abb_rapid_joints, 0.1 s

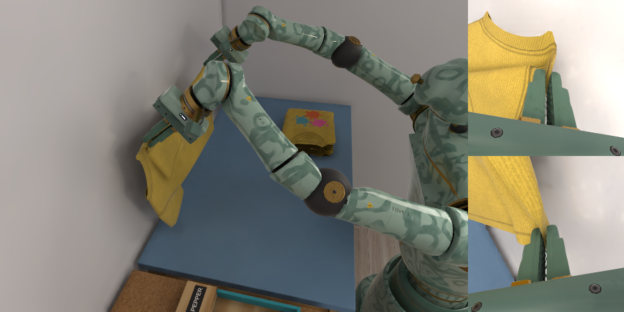R joints 134 16 -97 44 -123 81 -81, 799 -209 1171, 76 -8 -65, 65 0 76, 4. L joints 119 7 -47 40 61 -103 -34, 799 210 1179, 75 20 -62, 64 0 77, 4. Torso joints 184. Base. Camera 464 749 1614, 21 -75 -63, -97 -24 -3
T_ROB_R: MoveAbsJ [133.9,15.8,-97.4,43.6,-123.0,80.8,-81.0], vmax, fine, tool0;
T_ROB_R: g_MoveTo 4.0;
T_ROB_L: MoveAbsJ [118.6,7.0,-47.3,40.1,61.2,-103.3,-34.0], vmax, fine, tool0;
T_ROB_L: g_MoveTo 4.3;
Set_torso [183.7];
Set_base [0.0,0.0,0.0];

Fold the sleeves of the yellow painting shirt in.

T_ROB_R: MoveAbsJ [134.1,16.1,-97.7,44.3,-123.0,81.4,-81.0], vmax, fine, tool0;
T_ROB_R: g_MoveTo 0.0;
T_ROB_L: MoveAbsJ [117.5,7.9,-47.0,42.8,61.6,-104.8,-32.5], vmax, fine, tool0;
T_ROB_L: g_MoveTo 0.0;
Set_base [0.1,-0.2,0.0];
